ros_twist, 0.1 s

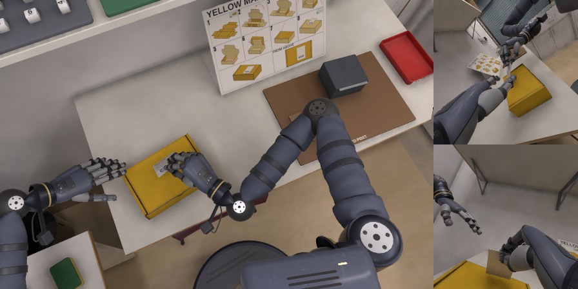R 476 54 1029, 66 48 -58, 66 0 75, 0, tips 15 40 124, 21 51 126, 4 53 126, -12 46 121, -27 49 109. L 522 251 1012, 2 -26 -97, -8 96 -26, 39, tips 72 -86 85, 26 -137 103, 4 -143 112, -16 -131 110, -36 -109 98. Base. Camera 173 81 1945, 31 -18 -94, -49 -87 0

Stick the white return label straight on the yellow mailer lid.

right_twist: {linear: {x: 0.000, y: 0.000, z: 0.000}, angular: {x: 0.00, y: 0.00, z: 0.00}}
right_gripper: {position: 0.000}
right_thumb: {thumb_x: 0.000, thumb_y: 0.000, thumb_z: 0.000}
right_index: {index_x: 0.000, index_y: 0.000, index_z: 0.000}
right_middle: {middle_x: 0.000, middle_y: 0.000, middle_z: 0.000}
right_ring: {ring_x: 0.000, ring_y: 0.000, ring_z: 0.000}
right_little: {little_x: 0.000, little_y: 0.000, little_z: 0.000}
left_twist: {linear: {x: 0.000, y: 0.000, z: 0.000}, angular: {x: 0.00, y: 0.00, z: 0.00}}
left_gripper: {position: 0.028}
left_thumb: {thumb_x: 0.001, thumb_y: -0.010, thumb_z: -0.007}
left_index: {index_x: 0.011, index_y: -0.036, index_z: -0.045}
left_middle: {middle_x: -0.006, middle_y: -0.068, middle_z: -0.060}
left_ring: {ring_x: 0.000, ring_y: -0.023, ring_z: -0.017}
left_little: {little_x: 0.000, little_y: 0.000, little_z: 0.000}
cmd_vel: {linear: {x: 0.000, y: 0.000}, angular: {z: 0.00}}
